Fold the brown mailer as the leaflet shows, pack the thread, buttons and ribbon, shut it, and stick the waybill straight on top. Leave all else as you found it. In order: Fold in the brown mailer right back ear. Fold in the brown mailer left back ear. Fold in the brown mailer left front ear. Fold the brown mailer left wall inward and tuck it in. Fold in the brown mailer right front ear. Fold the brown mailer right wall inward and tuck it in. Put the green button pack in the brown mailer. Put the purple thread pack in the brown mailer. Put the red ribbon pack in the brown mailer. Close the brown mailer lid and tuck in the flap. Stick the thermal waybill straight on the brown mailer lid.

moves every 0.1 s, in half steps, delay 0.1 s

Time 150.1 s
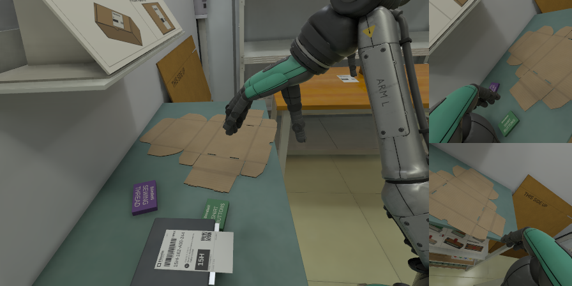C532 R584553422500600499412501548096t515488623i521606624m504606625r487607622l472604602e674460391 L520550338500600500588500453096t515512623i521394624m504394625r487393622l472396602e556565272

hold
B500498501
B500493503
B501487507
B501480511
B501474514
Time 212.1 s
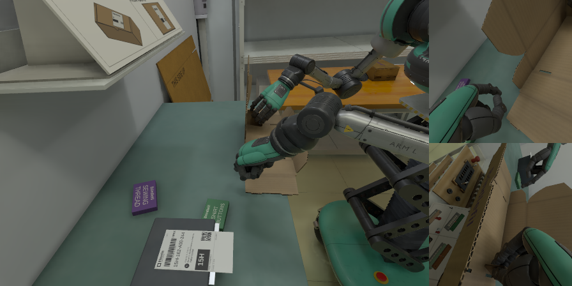C532 R534593427449582525456499410000t514539624i522550625m504551625r488552620l469548609e629585483 L518587346500600502582501443000t533422595i529390622m505460564r490463559l478462555e607548286

L493506504
L493504504
hold
L495502503
hold
L494504507
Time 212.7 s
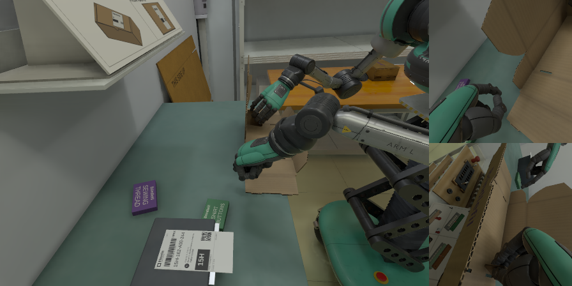C532 R534593427449582525456499410000t514539624i522550625m504551625r488552620l469548609e629585483 L517587347500600502582501443000t533422595i529390622m505460564r490463559l478462555e606549286

L494504519498502499500
L494506534
L501510548498504499500
L513514556498504499500
L535516545498502499500
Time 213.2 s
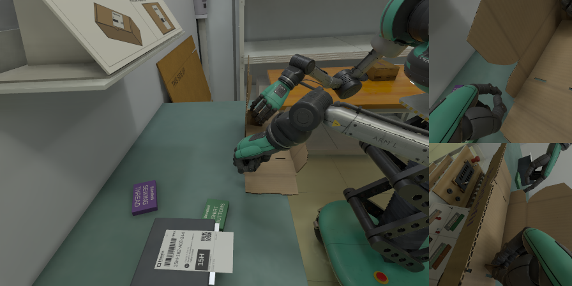C532 R534593427449582525456499410000t514539624i522550625m504551625r488552620l469548609e629585483 L519588356500600500580500441000t533422595i529390622m505460564r490463559l478462555e603551290

L553518534
L559514534
L554508543
L538506557
L518504566i501500500e474516524
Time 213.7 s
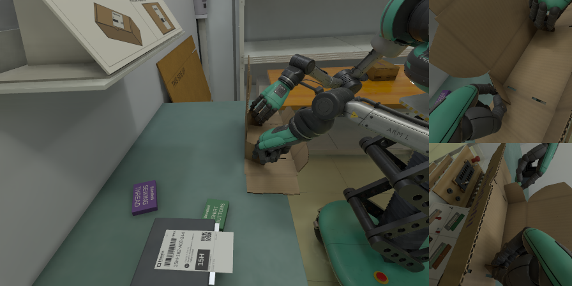C532 R534593427449582525455500410000t514539624i522550625m504551625r488552620l469548609e629585483 L533591366500600500581500441000t533422595i526391622m505460564r490463559l478462555e607553288

L500502565e465516534
L491504560i504497499
L490502541i505497498
L499500518i507494497
R504526495 L505492491i509492497
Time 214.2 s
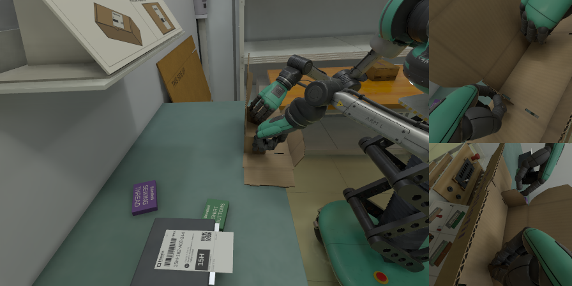C532 R533594429450583525454500411000t513539624i522552626m505549624r488550619l473548609e629585483 L532591376500600500582500442000t533422595i522397623m505460564r490463559l478462555e601556294

R502528494 L508478471i509492497
L502460451i509491496
L493454440i505496498
L483458449i499500501
L481468465i496503502
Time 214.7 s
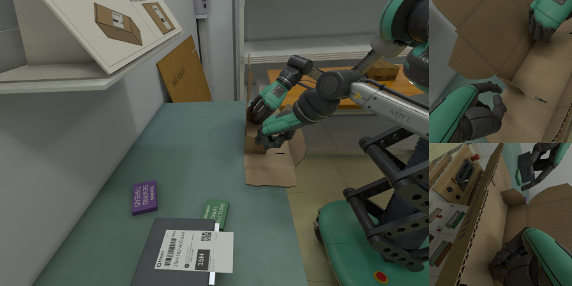C532 R533594429450583525454499411000t513539624i522552626m505549624r488550619l473548609e629585483 L533582366500600500580500441000t533422595i533387619m505460564r490463559l478462555e605550287

L486484483
hold
L496502499
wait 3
L499502498
hold
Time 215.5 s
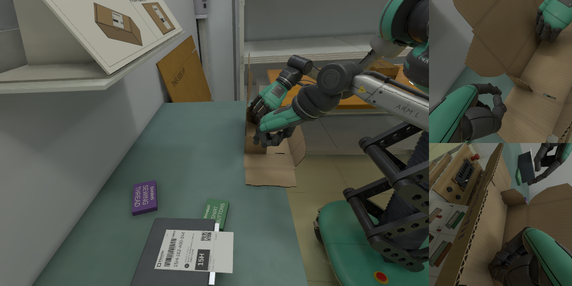C532 R533594429450583525454499411000t513539624i522552626m505549624r488550619l473548609e629585483 L532579362500600500580500440000t533422595i529390621m505460564r490463559l478462555e606548286

L497502497
hold
hold
L501504498500502500500
L512506489498510499500
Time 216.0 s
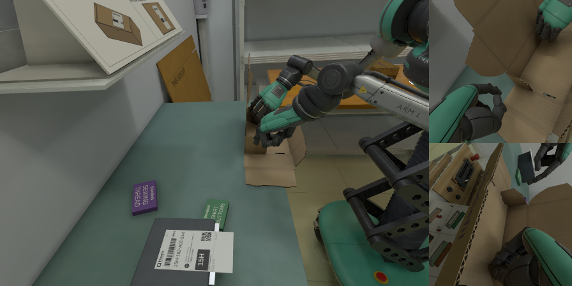C532 R533594429450583525454499411000t513539624i522552626m505549624r488550619l473548609e629585483 L532579362500600500580500440000t533422595i529390621m505460564r490463559l478462555e606548285

L527508479499520498500
L547512468499532498500
L564518458499540498500
R504528495 L570522454497544497500
L567524455497546495500
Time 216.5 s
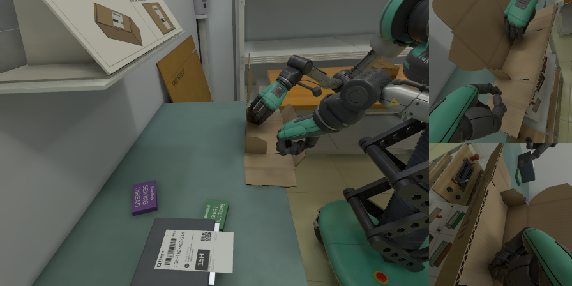C532 R533594429450583525454499411000t513539624i522552626m505549624r488550619l473548609e629585483 L546582353501600497558497419000t533422595i529390621m505460564r490463559l478462555e619539276

L558528473497540495500
R502528494 L545528494499532496500
L515524521499520498500
L482516541499508498500
L457502548
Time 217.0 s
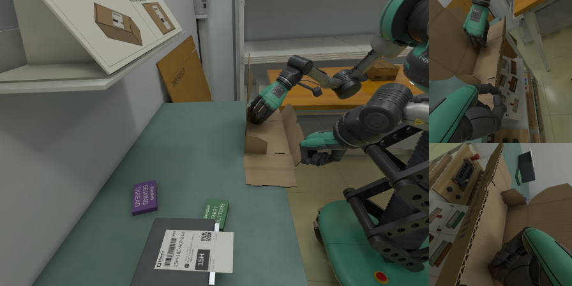C532 R533594429450583525454499411000t513539624i522552626m505549624r488550619l473548609e629585483 L554588354502600494536494407000t533422595i529391621m505460564r490463559l478462555e620540276

L447490547
L453486553500500500500e440536541
L466486561i500498499
L487494565
L506502564
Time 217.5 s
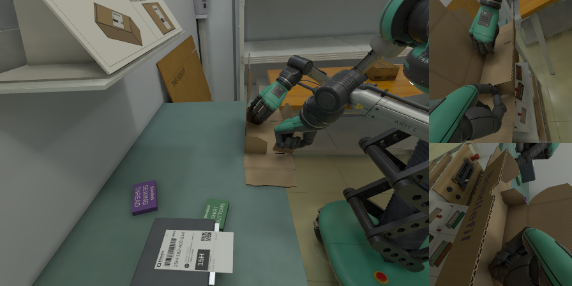C532 R533594429450583525454499411000t513539624i522552626m505549624r488550619l473548609e629585483 L545585369503600494536494407000t533422595i529392622m505460564r490463559l478462555e605550287

L515508548i500497499
L514508529
L507504512502498501500i501498499
L501498498500494500500
L491488481500488500500
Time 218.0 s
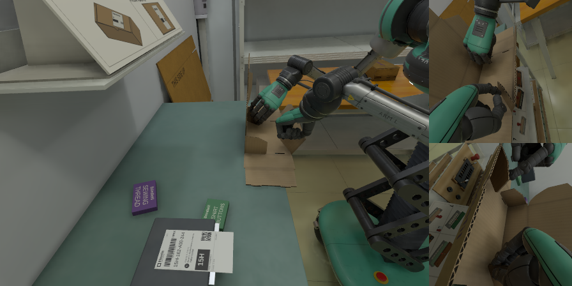C532 R533594429450583525454499411000t513539624i522552626m505549624r488550619l473548609e629585483 L548586376502600494538494408000t533422595i529389621m505460564r490463559l478462555e604552290

L487476467501486498500
L487462452501490498500
L490454441500494500500i500500501
L497460447i500501501
L500470463
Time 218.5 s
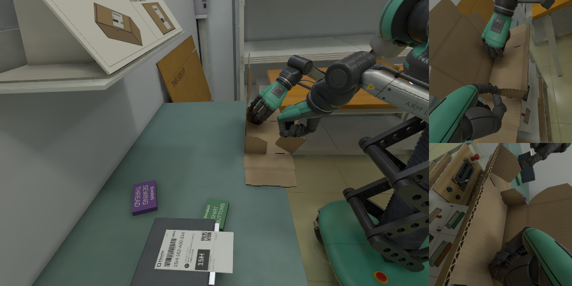C532 R533594429450583525454499411000t513539624i522552626m505549624r488550619l473548609e629585483 L547576364502600495546495411000t533422595i529389621m505460564r490463559l478462555e609545283

L499484481
L498496493
hold
hold
hold
Lt500502502i499500500m500500501
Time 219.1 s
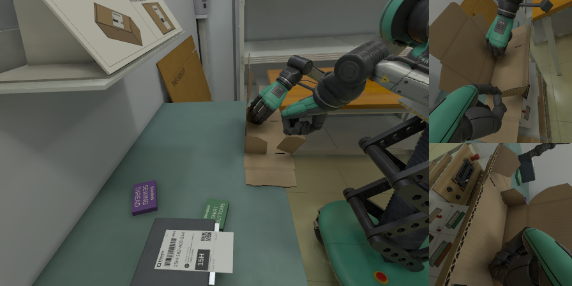C532 R533594429450583525454499411000t513539624i522552626m505549624r488550619l473548609e629585483 L547574362503600495546494411000t533422595i529390621m505460564r490463559l478462555e610544282

Lt499516516i498501501m500501512r500502504l500501501
Lt494542529i495503502m500490541r499501528l502504514
Lt489567527i494504502m499459556r497474557l500494540
Lt487566514i495503502m499436545r497437556l495460551
Lt488550501i497502501m499446520r498437532l491430530
Lt492527496m499472502r500460506l496445508
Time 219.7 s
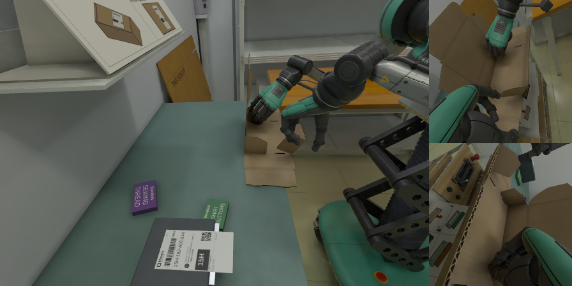C532 R533594429450583525454499411000t513539624i522552626m505549624r488550619l473548609e629585483 L547574362503600495546494411076t521493627i522393624m505412626r487423623l478441606e610544282

Lt496512497m500490499r500483498
Lr500491498l500491496
Lr500494499l499494497
Lm500499500
L497504497504502501500t500495501i500509501m500506500r500506500l500504502
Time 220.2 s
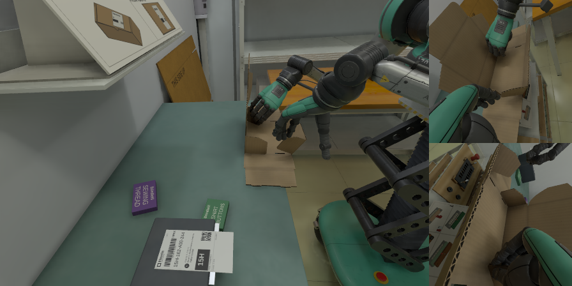C532 R533594429450583525454499411000t513539624i522552626m505549624r488550619l473548609e629585483 L547574362503600495546494411096t515512623i521394624m504394625r488393622l472396603e610544282

L498506493513506504500t500490501i500515501m500511500r500512500l500509504
L499506489523512507500t500488501i500514501m500512500r500511500
L500510485533518509500t500487500i500511500m500512500r500511500l500505502
L499512481538520511500t500488500i500511500m500512500r500512500l501506503
L497512480542520512500t499488500i500504500m500512500r500511500l501511503
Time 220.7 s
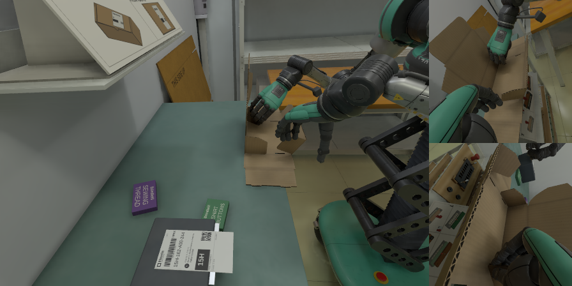C532 R533594429450583525454499411000t513539624i522552626m505549624r488550619l473548609e629585483 L548575360497599515535515407070t515496624i521413626m504410625r488409622l472405607e620540276

L495514480542520512500t500495500i500504500m500505500r500505500l500511502
L495516480540520512500t500496500i500503500m500504500r500504500l500506500
L497518482540518512500t500497500m500501500l500502500
L500520485540512512500t501484498i500509499m500505499
L506526487540502512500t500499500i500501500m500501500e529546508
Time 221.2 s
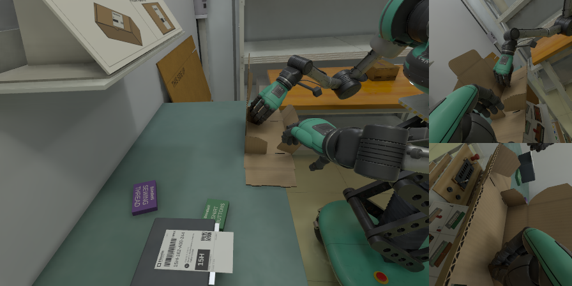C532 R533594429450583525454499411000t513539624i522552626m505549624r488550619l473548609e629585483 L547578357492585552515553416052t515486624i521420626m504419625r488418622l473417609e627545275

L510534486541492510500i500498500e545566517
L512538489537486509500e558586529
L510538493533482508500e564596544
L508538500529478506500e565592554
L503536511523472507500t500501500e564578558
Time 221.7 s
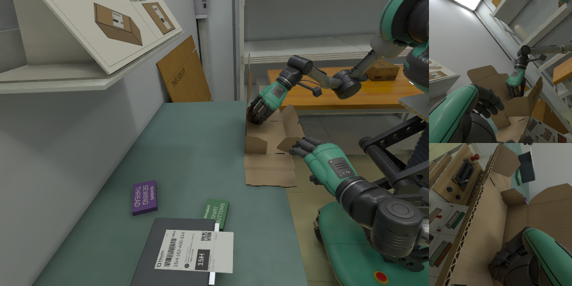C532 R533594429450583525454499411000t513539624i522552626m505549624r488550619l473548609e629585483 L550586354477561576516579441051t515486624i521420625m504420625r488419622l473417609e642566284

L496534520515472504500e554566559
L488534526510476503500e534554556
L475530530506484502500
L460524530
L456514523
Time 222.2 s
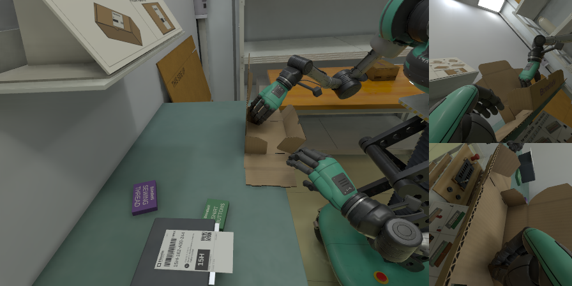C532 R533594429450583525454499411000t513539624i522552626m505549624r488550619l473548609e629585483 L546593361460551576523586455052t515487624i521420625m504420625r488419622l473417609e648580297

L463506514
L475502507
hold
L496502501
hold
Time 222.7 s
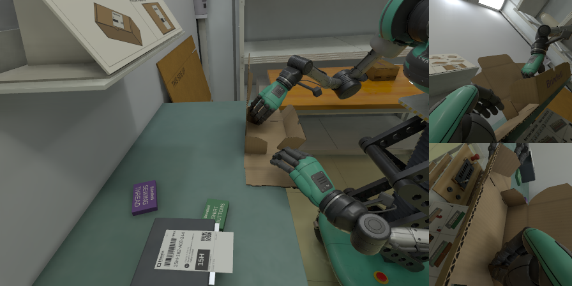C532 R533594429450583525454499411000t513539624i522552626m505549624r488550619l473548609e629585483 L540595364460551576524586455052t515487624i521420625m504420625r488419622l473417609e643581299

hold
L498492499
L496480501
L488466505498502499500
L479456507497504497500e472478475
L468448511493510496500
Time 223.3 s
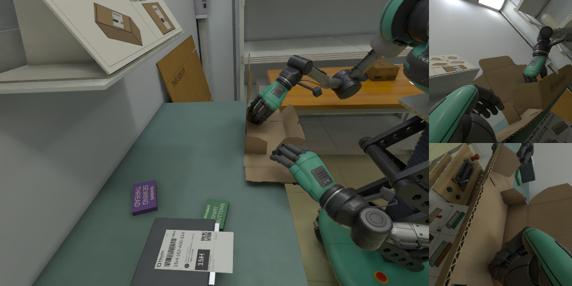C532 R533594429450583525454499411000t513539624i522552626m505549624r488550619l473548609e629585483 L539589365461552576523586454053t515487624i521420625m504420625r488419622l473417609e640579296

L458446515491514495500
L451450519489516495500
L450454521489516495500t500497500
L452462522491514495500
L457472521494510498500t500496500
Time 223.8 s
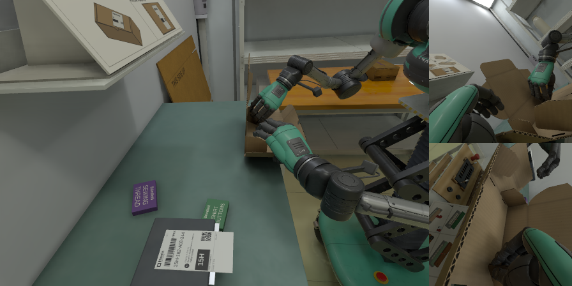C532 R533594429450583525454499411000t513539624i522552626m505549624r488550619l473548609e629585483 L528576370473560575520580443054t515489625i521420625m504420625r488419622l473417609e620571294

L461480520496506499500
L465486519498504499500t500496500
L476486524500506500500e465492515
L487484532500508500500t500496499
R503530497500498494500 L497486532500510500500r500493501
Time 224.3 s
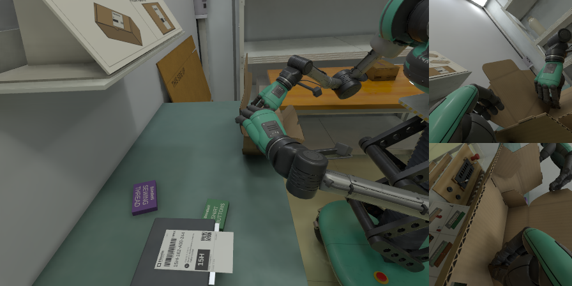C532 R533594428450583525454499411000t513539624i522552626m505549624r488550619l473548609e629585483 L520570375479562575517578440052t515487625i521420625m504420625r488423621l473417609e609569298

L499488527500508500500
Lt500498500r499496500
R501530496 L502504513l504497499
Lt500499500
Ll505497499
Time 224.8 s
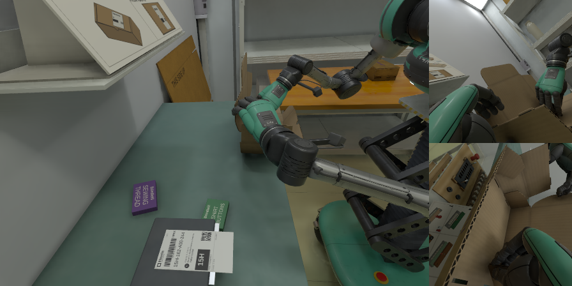C532 R533594429450583525454499411000t513538624i522552626m505549624r488550619l473548609e629585483 L520567378481562576515579440050t515485624i521420625m504420625r488419621l468419610e607569299

R503530497 Ll506496499
L501510504500506500500t501500501l507496499
L499512498500508500500
L499516487498510499500t501501501l507496499
L503516482496512499500
